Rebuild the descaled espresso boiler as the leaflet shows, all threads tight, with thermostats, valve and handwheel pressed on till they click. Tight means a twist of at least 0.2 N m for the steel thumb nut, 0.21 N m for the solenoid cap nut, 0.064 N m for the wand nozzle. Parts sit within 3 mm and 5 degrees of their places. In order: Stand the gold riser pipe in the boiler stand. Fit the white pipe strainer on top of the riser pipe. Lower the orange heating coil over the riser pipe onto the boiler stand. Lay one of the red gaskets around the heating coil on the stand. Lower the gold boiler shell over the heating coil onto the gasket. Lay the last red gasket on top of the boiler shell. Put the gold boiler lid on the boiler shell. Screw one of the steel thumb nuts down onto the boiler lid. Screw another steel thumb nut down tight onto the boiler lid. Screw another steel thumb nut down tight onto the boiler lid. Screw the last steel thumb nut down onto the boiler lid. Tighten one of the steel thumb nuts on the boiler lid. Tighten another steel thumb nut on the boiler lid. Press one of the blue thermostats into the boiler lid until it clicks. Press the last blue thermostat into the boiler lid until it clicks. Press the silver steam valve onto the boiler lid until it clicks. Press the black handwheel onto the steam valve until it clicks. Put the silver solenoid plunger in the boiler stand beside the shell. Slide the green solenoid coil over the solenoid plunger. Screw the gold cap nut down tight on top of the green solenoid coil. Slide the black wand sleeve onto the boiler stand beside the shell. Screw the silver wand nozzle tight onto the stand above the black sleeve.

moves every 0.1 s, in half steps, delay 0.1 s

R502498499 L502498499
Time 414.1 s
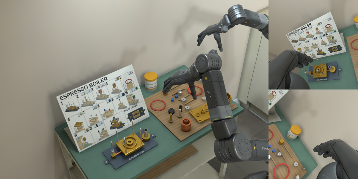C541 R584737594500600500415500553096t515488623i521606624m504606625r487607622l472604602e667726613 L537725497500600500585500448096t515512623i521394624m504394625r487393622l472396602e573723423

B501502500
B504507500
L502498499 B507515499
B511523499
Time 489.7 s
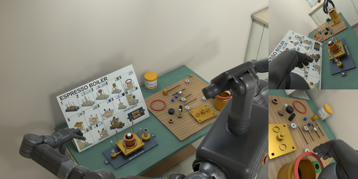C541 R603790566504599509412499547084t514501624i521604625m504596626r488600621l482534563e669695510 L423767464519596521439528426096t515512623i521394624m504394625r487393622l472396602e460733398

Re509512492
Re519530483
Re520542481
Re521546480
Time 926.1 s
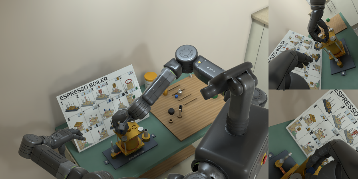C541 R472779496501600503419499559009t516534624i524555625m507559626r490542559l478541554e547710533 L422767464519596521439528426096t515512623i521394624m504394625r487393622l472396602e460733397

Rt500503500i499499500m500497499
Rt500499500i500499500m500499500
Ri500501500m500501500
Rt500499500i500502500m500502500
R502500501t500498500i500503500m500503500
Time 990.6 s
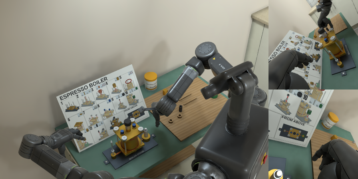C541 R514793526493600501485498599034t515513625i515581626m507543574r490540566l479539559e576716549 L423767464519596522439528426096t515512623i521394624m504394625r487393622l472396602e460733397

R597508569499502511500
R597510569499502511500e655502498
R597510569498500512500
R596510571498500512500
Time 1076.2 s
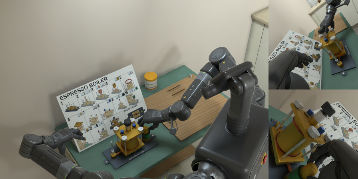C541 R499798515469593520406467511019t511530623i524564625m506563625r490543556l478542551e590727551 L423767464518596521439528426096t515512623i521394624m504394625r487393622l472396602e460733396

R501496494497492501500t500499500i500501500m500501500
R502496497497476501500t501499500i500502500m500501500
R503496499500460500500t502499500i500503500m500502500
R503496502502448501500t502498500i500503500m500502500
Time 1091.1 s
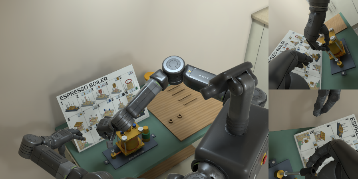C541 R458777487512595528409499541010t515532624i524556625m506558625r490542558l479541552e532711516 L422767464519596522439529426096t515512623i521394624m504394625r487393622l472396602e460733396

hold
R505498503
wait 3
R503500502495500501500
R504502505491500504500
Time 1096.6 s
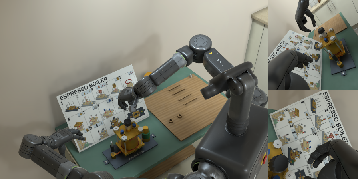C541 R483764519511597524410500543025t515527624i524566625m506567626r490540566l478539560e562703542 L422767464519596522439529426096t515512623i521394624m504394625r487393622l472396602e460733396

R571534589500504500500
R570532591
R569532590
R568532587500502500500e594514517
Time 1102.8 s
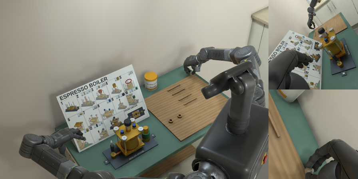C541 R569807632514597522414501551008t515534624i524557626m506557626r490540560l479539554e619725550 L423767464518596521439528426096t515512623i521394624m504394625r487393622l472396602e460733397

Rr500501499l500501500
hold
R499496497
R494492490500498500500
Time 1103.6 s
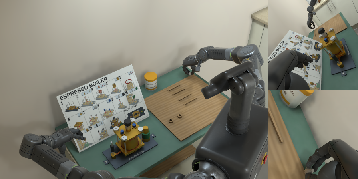C541 R566805628513597522412501547008t515534625i524557626m506557626r490541559l479541554e621723549 L423767464518596521439528426096t515512623i521394624m504394625r487393622l472396602e460733397

R437464413496468500500
R434464410496468500500e514482496
R432464409494468499500
R432464409493468501500t501508498i499497499m500495498
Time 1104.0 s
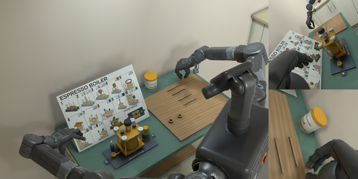C541 R553798611508597521404502527008t515534625i524557626m506557626r490541559l479541554e626720548 L423767464519596521439528426096t515512623i521394624m504394625r487393622l472396602e460733397

R434464410495468501500t501509497r500501499l500500499
R436466411495468501500t501508498
R436464411495468501500t501507498m500496498
R435464408496466502500e480490507
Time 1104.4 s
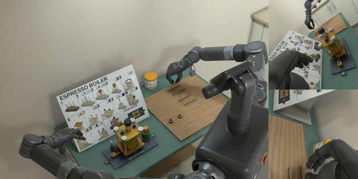C541 R539792593503598519400502504008t515535625i524557626m507557626r490542559l478541553e626718548 L423767464518596521439528426096t515512623i521394624m504394625r487393622l472396602e460733397

R433464407497466501500e469488510
R434466410497468501500r500500501l501500501e465490510
R434466410497468501500e460494510
R434466410498468503500e456490509
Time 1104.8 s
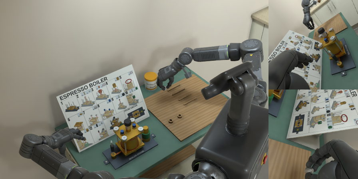C541 R525785574498599517402502481008t516534625i524557626m507557626r490542559l478541553e620717550 L423767464519596521439528426096t515512623i521394624m504394625r487393622l472396602e459733397

R435466408498466503500
R436466411499468502500
R436466411499468502500
R436464411501468503500e437490506
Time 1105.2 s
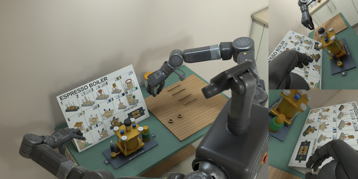C541 R512779556493599515409500458008t516534625i524557626m507557626r490542559l479541554e611715552 L423767464518596521439528426096t515512623i521394624m504394625r487393622l472396602e460732397

R434464410501468503500e432486503
R434464410501468503500e427486500
R436464411500468504500e424490496
R436466411500468504500e420488491
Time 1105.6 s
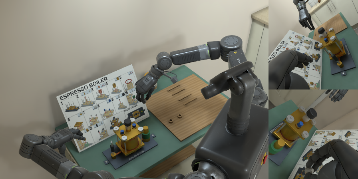C541 R498772538489598513421499439008t516534625i524557626m507557626r490542559l479541554e597712552 L423767464518596521439528426096t515512623i521394624m504394625r487393622l472396602e460733397

R434466410502468504500
R435466412502468504500
R436468411502468504500
R436466411502468504500e411494470
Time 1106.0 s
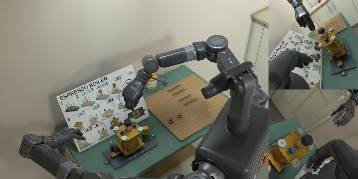C541 R484765520483598511437498422008t516534625i524557626m507557626r490542559l479541554e580710550 L423767464519596522439528426096t515512623i521394624m504394625r487393622l472396602e460733397

R436466411504468505500e411486463
R436472411504468505500e412490457
R437484409504468505500t500508498m499496499e407504449
R446518421504472505500t500507498m499497499e419520452
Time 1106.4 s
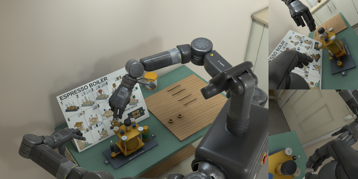C541 R470759501478597509457499410008t516534625i524557626m507557626r490542559l479541554e561708542 L422767464518596522439528426096t515512623i521394624m504394625r487393622l472396602e460733397

R457558441504478505500t500508498m500496499e438538460
R476584466502486504500i499496498m500496498r500500499l500500499e460550473
R492588486e480552486
R501566498t501507498i499497499
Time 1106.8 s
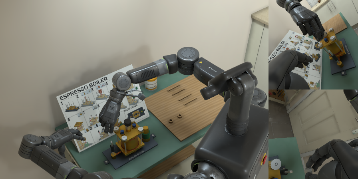C541 R460769488475597508472501404008t515534625i524557626m507557626r490542559l479541554e548715534 L422767464519596522439529426096t515512623i521394624m504394625r487393622l472396602e460733396

R504542500m500497499
R503522499r500500501l500500501
R503514499
R503510499
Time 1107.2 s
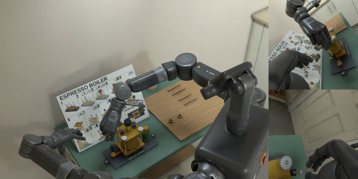C541 R460780488475596508473500404008t516535625i524557626m506557626r490542559l479541553e548721534 L422767464519596522439528426096t515512623i521394624m504394625r487393622l472396602e459733396

hold
hold
hold
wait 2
R503498502
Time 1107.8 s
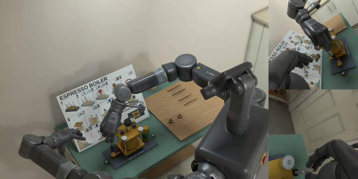C541 R460781488475596508473501404008t516535625i524557626m507557626r490542560l478541554e548722534 L422767464519596522439528426096t515512623i521394624m504394625r487393622l472396602e459733396

R505498503
hold
hold
hold
R503500499502500504500
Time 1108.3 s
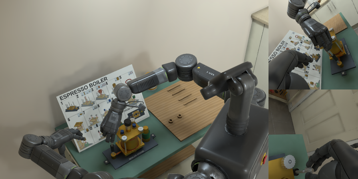C541 R460781488475596508473500404008t516535625i524557626m507557626r490542560l478541554e548722534 L422767464519596522439528426096t515512623i521394624m504394625r487393622l472396602e459733396

R503500499505500507500
R502500501506500510500
R503502502506500510500
R503506502t500506498
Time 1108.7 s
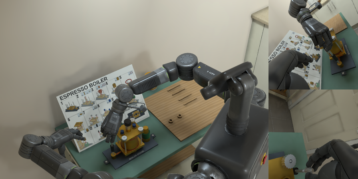C541 R460782488470595511473502404008t516535625i524557626m507557626r490542560l478541554e549721535 L422767464519596522439528426096t515512623i521394624m504394625r487393622l472396602e459733396

R503508499501500503500
R502508501
R503506499
R502504501m500496498
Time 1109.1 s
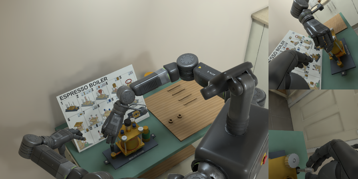C541 R460784488468594511473502404008t516534624i524557626m507557626r490542560l478541554e550722535 L422767464519596522439528426096t515512623i521394624m504394625r487393622l472396602e459733396

hold
Rt500508498
Ri499496499r500500499l500500499
Ri499495498m499496498
R500500500502504501500t500513496i499493497m499494497r499500498
R500500500502512501500t500517495i498492497m499492497l500501499e498484499
R500500500500524500500t500517494r500501498l500501498e500464500
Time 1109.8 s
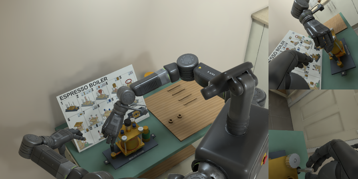C541 R460784488468594512472503404007t516534625i524557625m506556625r490542559l478541553e550722535 L423767464519596522439528426096t515512623i521394624m504394625r487393622l472396602e460733396

R501500498500538500500r500501498
R499500497500548500500i498492497
R499500497500552500500
R499500497500552500500e483450481
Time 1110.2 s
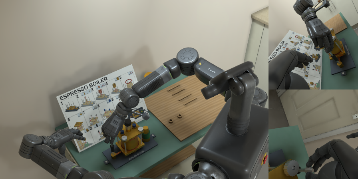C541 R460784488472594520450503414006t515536624i524557625m506556626r490543556l478542551e549713535 L423767464519596522439528426096t515512623i521394624m504394625r487393622l472396602e460733397

R499502497500556500500e488488489
R499502497500558500500e492530498
R499500497500560500500e490554497
R498500499502570501500e480556486
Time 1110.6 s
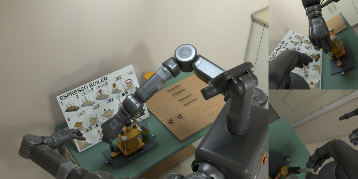C541 R460784488481594529421503439006t515535624i524556625m506556626r490543556l478542551e547709532 L423767464519596522439528426096t515512623i521394624m504394625r487393622l472396602e460733397

R497500498502588501500
R496500500500604500500
R495500501500612500500e432516422
R495500501502612501500
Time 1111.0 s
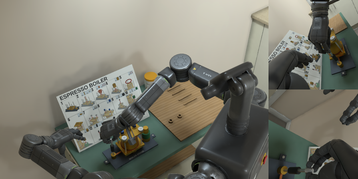C541 R460784488501594534400503494006t515535624i524556625m506556626r490543556l478542551e540718526 L423767464519596522439528426096t515512623i521394624m504394625r487393622l472396602e459733396

R496500502503612499500
R495500504501612498500e449554404
R497500505500612500500
R502502504500592500500
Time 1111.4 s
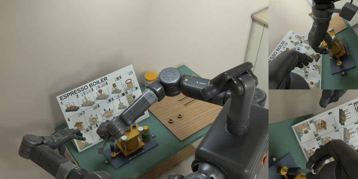C541 R459784488525594524425503567006t514535624i524555625m506555626r490543556l478542551e527724508 L422767464519596522439528426096t515512623i521394624m504394625r487393622l472396602e460733397

R504500500501550498500
Rt503517494
hold
hold
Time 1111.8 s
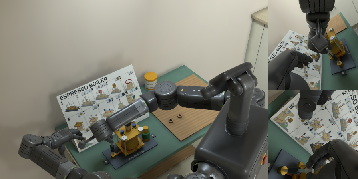C541 R459784488533594512459502591006t514535624i524556625m506556626r490543556l478542551e523728497 L422767464519596522439528426096t515512623i521394624m504394625r487393622l472396602e460733397

Rt502513496i499494498m500494497
R504502500497496501500t501505499i499497499m500498499
R504502500491484504500t500499500i499500500m500501500
R506502501484468507500t500499500i500501500
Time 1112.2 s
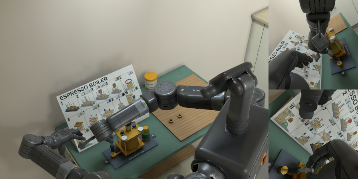C541 R459784488532594512458503591007t514535624i524557625m506556626r490543556l478542551e523728497 L422767464519596522439529426096t515512623i521394624m504394625r487393622l472396602e460733396

R508504502476440514500t500498500i500502500m500502500
R510506503470416520500i500502499m500503500
R511504504470402524500t500496500i500505500m500506500r500500501l500500501e587510623
R510500503474398526500t500496499m500507499r500499502l501498503e591510607
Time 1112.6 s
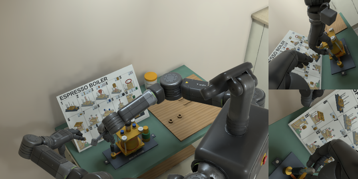C541 R459785488520598508427509567012t514532625i524559625m505559626r490543556l478542551e532729515 L422767464519596522439529426096t515512623i521394624m504394625r487393622l472396602e460733397

R511500501481396521500t500497500m501504500r500498506l501497504e585512585
R508500502487398515500t501500500m501501500r500499504l500499502e567506561
R503498502492406509500i500501500l501498503e541490537
R501494503494414506500r500500502l500501503
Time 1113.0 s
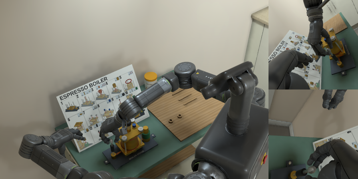C541 R460786488503600502400503501020t514529624i524563625m506565626r490541561l478539555e548730533 L423767464519596522439528426096t515512623i521394624m504394625r487393622l472396602e460733396

R501494503496420502500l500501503
R501496503499420502500r500500502l500501503
R502496501499420502500r500500502
R502498501500414500500r500500502
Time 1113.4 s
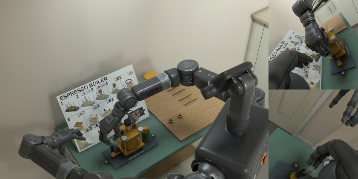C541 R460786489501600500416501446019t515530624i524564625m506564625r490541563l478540558e550730534 L422767464519596522439528426096t515512623i521394624m504394625r487393622l472396602e460733396

R502498501500410500500
R501498498499406502500r500499501
R501498498499408502500r500499501
R501498498500422500500
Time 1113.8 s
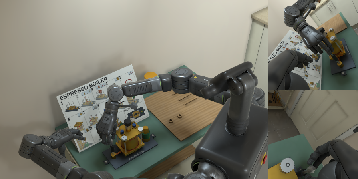C541 R460786489501600500463500407019t515530624i524564625m506564625r490541565l478539559e541734525 L422767464519596522439528426096t515512623i521394624m504394625r487393622l472396602e460733396

R503496499500456500500
R503496502502484501500
hold
hold
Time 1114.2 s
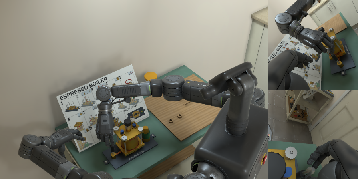C541 R459786488500600499499499400019t515530624i524564625m506564625r490540566l478539559e532733514 L422767463519596522439529426096t515512623i521394624m504394625r487393622l472396602e460733396

hold
hold
Rt500504500i500496500m500495500
R504498500500502500500t500505500i500495500
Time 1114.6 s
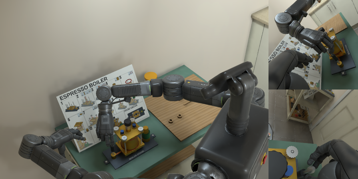C541 R459786489500600500499500400019t515530624i524564625m506564625r490540566l478539559e532733514 L422767464519596522439528426096t515512623i521394624m504394625r487393622l472396602e460733396

Ri500495500m500494500
R503498502500504500500t500504500i500495500m500494500
R502498501500510500500t500499500i500495500m500499500
R503498502500522500500t500504499i499498499m500498498e517500526
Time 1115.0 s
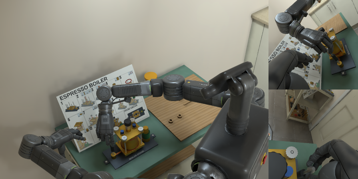C541 R459786489500600500498500400010t515534625i524559626m507559626r490540566l478539559e533733514 L422767464519596522439528426096t515512623i521394624m504394625r487393622l472396602e460733396

R503500502500552500500t501510497i498496498m499496497r500501498l501500498
R505498503500584500500t502516494i498494497m499493496r500500497
R504498500499594502500i498493497r500500497l501500497
R505498499499590502500i498491497r500500497e557486558
